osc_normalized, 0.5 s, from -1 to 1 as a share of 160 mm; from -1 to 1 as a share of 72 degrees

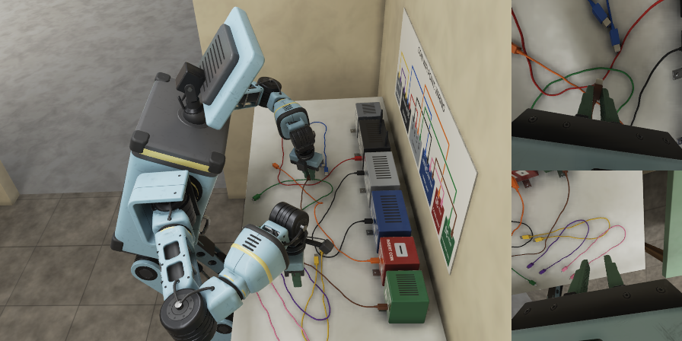R 366 -354 1020, 5 -1 -100, -1 -100 1, 28. L 414 239 840, 11 16 -98, 87 -49 1, 14. Base. Camera 392 -1118 2042, -10 75 -65, 99 5 -9

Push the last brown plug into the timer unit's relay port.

[0.000, 0.000, 0.000, 0.000, 0.000, 0.000, 0.49, 0.419, 0.067, 0.649, 0.001, 0.002, -0.108, 1.00, 0.000, 0.000, 0.000]
